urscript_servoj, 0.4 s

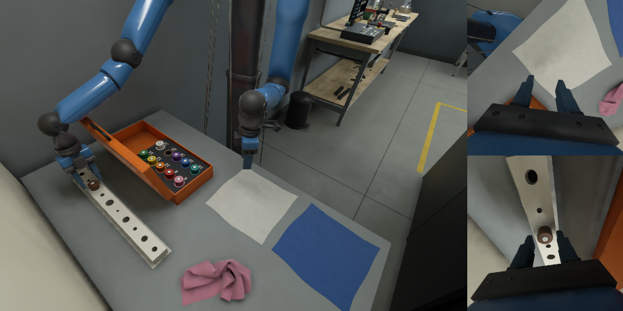R joints 12 41 34 14 -73 -88, 644 -280 69, 7 22 -97, -96 30 0, 45. L joints -1 -5 116 0 -111 -64, 397 210 152, 0 0 -100, 90 43 0, 45. Torso joints 845. Base. Camera 937 364 701, -68 -25 -69, -38 92 4
servoj([0.2022, 0.7090, 0.5890, 0.2373, -1.2822, -1.5396]) # right
rq_move(134) # right
servoj([-0.0182, -0.0822, 2.0245, 0.0002, -1.9428, -1.1120]) # left
rq_move(133) # left
set_torso([0.845])
set_base([0.000, 0.000, 0.0000])

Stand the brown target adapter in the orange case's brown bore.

servoj([0.2029, 0.7388, 0.4973, 0.2419, -1.2211, -1.5558]) # right
set_base([0.000, 0.000, 0.0005])
